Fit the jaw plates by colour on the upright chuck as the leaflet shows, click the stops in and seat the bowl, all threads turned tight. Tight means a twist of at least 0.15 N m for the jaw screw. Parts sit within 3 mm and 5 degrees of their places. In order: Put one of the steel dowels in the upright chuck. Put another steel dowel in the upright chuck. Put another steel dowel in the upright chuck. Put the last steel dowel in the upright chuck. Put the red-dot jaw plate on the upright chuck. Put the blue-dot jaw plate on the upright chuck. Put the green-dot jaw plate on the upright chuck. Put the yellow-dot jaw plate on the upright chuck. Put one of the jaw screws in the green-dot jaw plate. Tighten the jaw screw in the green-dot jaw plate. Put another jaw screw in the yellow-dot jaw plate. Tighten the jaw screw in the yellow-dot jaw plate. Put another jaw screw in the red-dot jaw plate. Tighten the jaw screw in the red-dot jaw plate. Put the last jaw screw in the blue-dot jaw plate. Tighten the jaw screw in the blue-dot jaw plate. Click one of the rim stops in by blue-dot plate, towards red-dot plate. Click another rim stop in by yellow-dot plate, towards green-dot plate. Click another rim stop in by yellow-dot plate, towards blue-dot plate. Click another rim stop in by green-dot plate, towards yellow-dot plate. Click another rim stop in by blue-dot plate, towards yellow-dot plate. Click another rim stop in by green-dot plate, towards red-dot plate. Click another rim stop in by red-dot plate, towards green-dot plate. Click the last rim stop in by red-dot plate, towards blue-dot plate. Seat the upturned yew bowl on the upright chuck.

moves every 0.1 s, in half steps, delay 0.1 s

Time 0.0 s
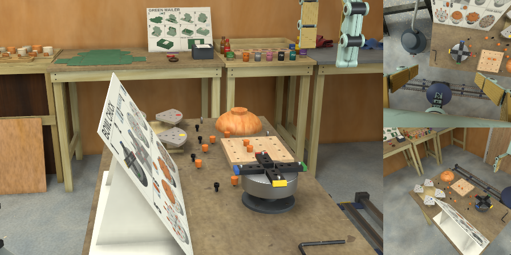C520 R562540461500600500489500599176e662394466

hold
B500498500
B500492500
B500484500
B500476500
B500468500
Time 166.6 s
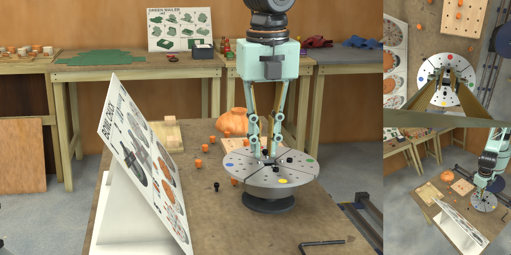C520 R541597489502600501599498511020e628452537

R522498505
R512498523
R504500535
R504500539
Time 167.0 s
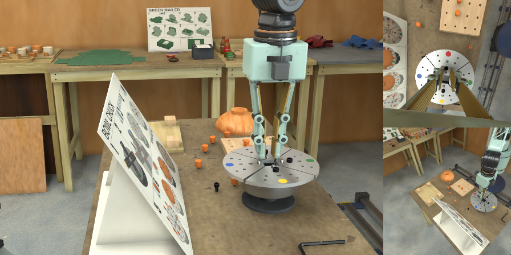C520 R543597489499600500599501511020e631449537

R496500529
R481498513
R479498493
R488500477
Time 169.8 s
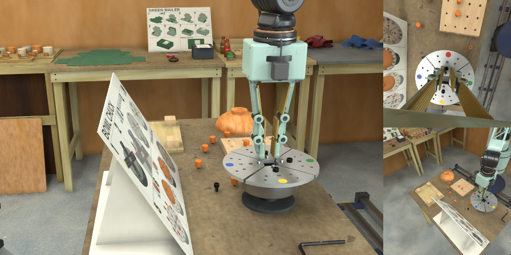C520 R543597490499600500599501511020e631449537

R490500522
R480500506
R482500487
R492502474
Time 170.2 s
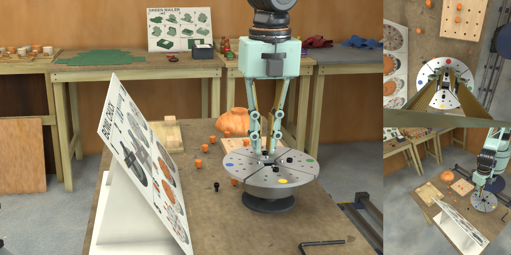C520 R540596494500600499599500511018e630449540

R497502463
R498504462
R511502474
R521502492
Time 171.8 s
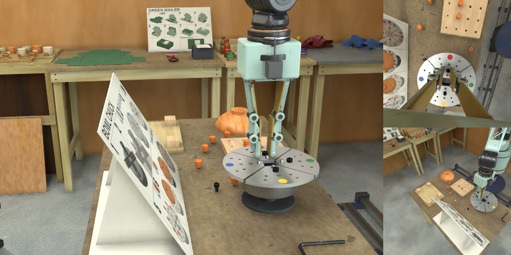C520 R541596490501600501599499511020e629451537

R520498513
R507500527
R505500537
R503498537
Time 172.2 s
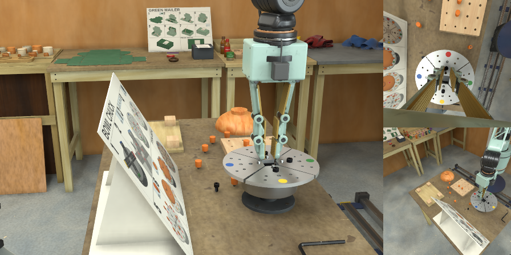C520 R543597489499600500599501511020e631449537

R499498522
R493498510503494499500
R490498502501466498500
R490498498501434498500
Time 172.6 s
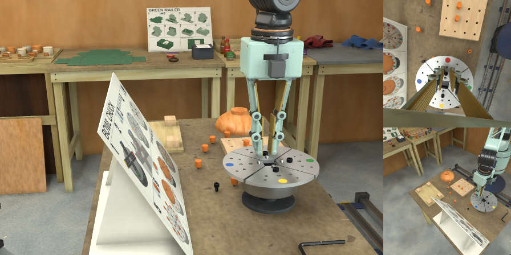C520 R542597493499600500599501512018e630448540

R492502499501436498482
R496502498500466500500
hold
R500500500
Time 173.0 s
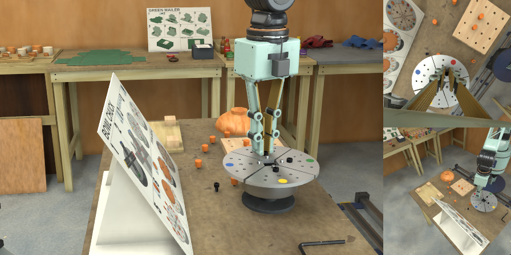C520 R540596493500600500588500547012e629450539

hold
hold
R502500501500528500500
R504500502500556500500
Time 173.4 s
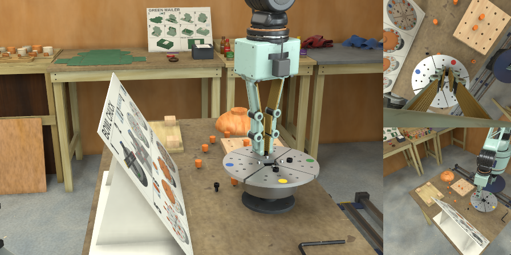C520 R540596493500600500589500546011e629450540

R506500501500570500500
R506500501501572498500
R507500499501572498500
R507500499501570498500
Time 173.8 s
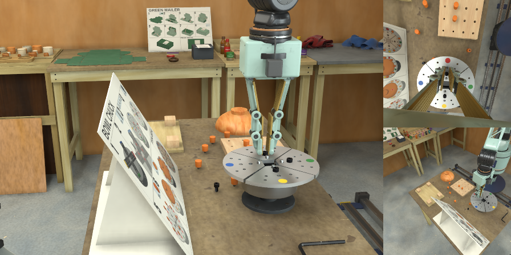C520 R542596494500600499600500499012e630449540

R505500498500570500500
R505500498500570500500
R505500498501570498500
R505500498501564498500
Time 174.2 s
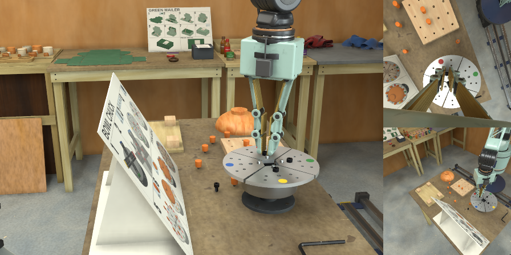C520 R543596493499600500587500451011e631448540

R503500497500542500500
R500500500500498500500
hold
hold
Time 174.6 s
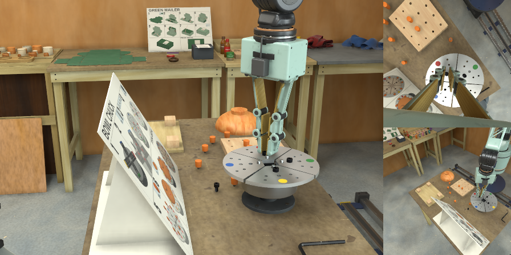C520 R543596493500600500578500437011e631448539

hold
hold
R500500500500500500510
R500500500500500500507
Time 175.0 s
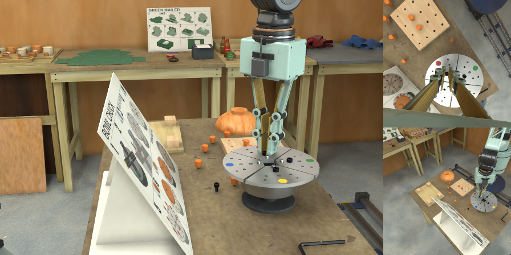C520 R543596493500600500578500437011e631448539

hold
hold
hold
R497500501500476500500
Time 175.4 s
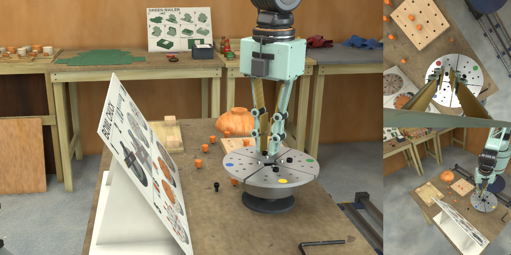C520 R543596493500600500578500437018e631448539

R495500502500444500500
R494502504500422500500
R494502504500418500500
R493500501500416500500
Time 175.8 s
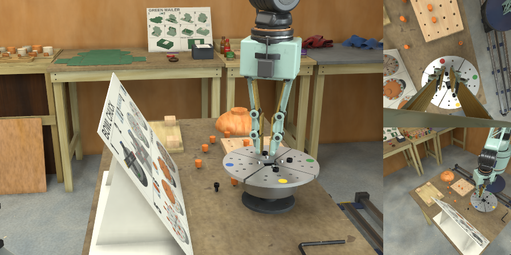C520 R542596493500600500596500473018e631448539

R491500500500416500500
R492500499500416500500
R492502499500422500482
R495500498500448500500
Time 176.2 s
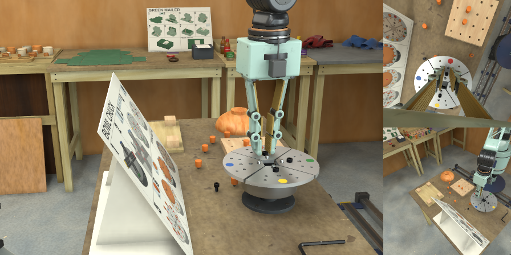C520 R541596493500600500595500533018e630449539

R498500499499478502500
R500500500
hold
hold
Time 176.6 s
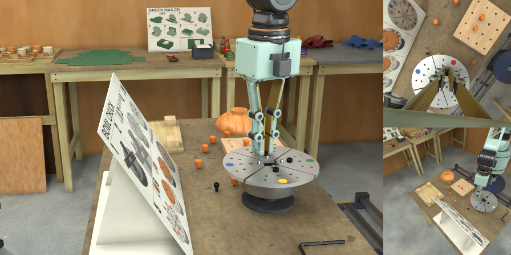C520 R540596493499600500588501548011e630449539

hold
hold
R500500500500504500500
R502500501500526500500
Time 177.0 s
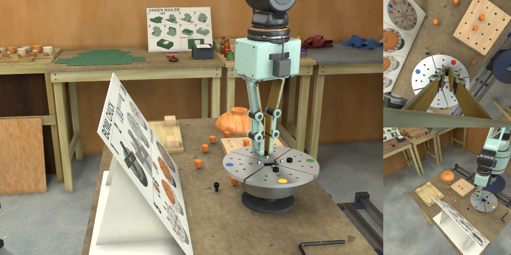C520 R540596493500600500588501548011e630449539

R504500502500552500500
R506500501500568500500
R506502501501572498500
R506502501501572498500
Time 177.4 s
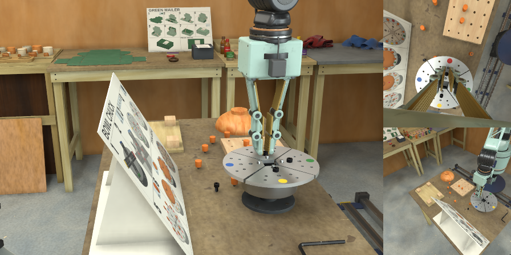C520 R541596493499600499599501513012e630449540

R506502501501570498500
R505500498500568500500
R506500496500570500500
R504500495500570500500
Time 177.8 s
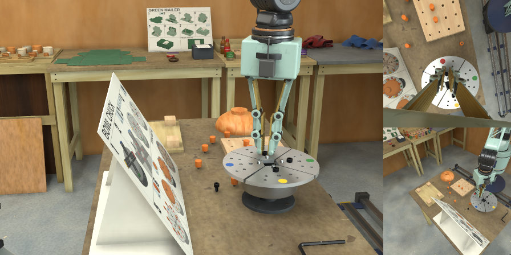C520 R543596493499600500593501463011e631448540

R504500495500566500500
R503502497500544500500
hold
hold
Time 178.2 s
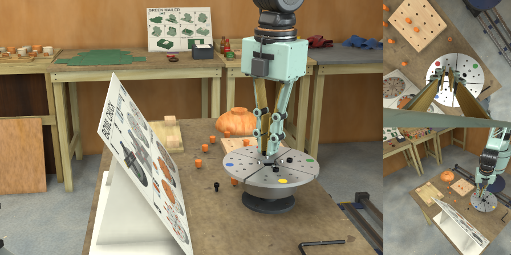C520 R543596493499600500573501431011e632448539

R500502500499500497500
hold
hold
R500500500
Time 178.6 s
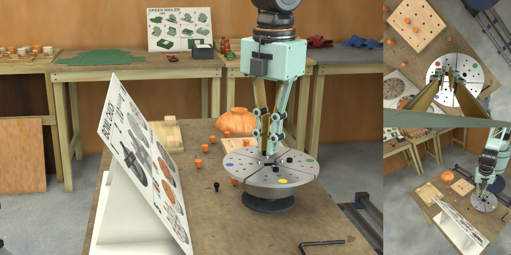C520 R543596493500600500572500431011e631448539

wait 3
R500500500500500500510
R500500500500500500506
hold
hold
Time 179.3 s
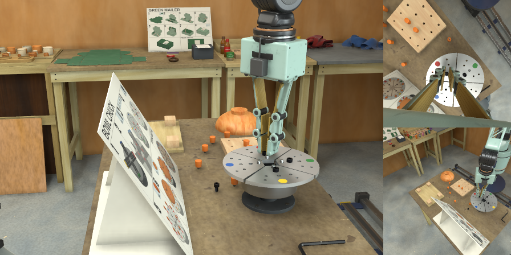C520 R543596493500600500573500431012e631448539

hold
R497500501500476500500
R497500503500444500500
R494502504500422500500
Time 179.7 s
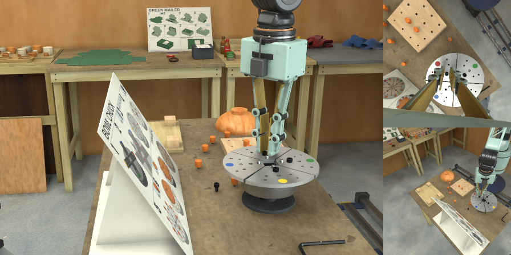C520 R543596493500600500576500435018e631448539

R494502504500418500500
R492500503500416500500
R493500501500420500500
R488500503500448500500
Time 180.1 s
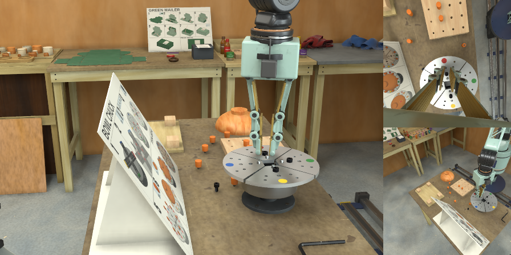C520 R542597493500600500599500487017e630449540

R483502503500480500500
R486500492
R493500477
R496502465
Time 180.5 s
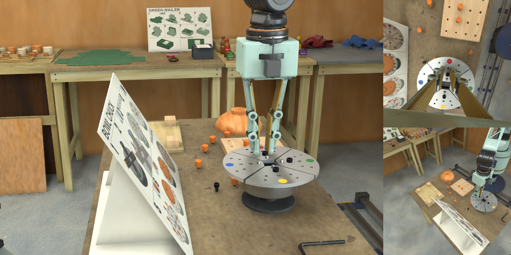C520 R540596493501600500599499511020e629450539

R498502462
R509500471
R520500485
R520500509
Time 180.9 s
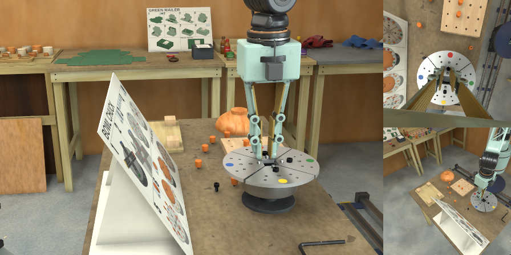C520 R541597488502600501599498511018e629452536

R508500526
R505500537
R504500539
R500498524
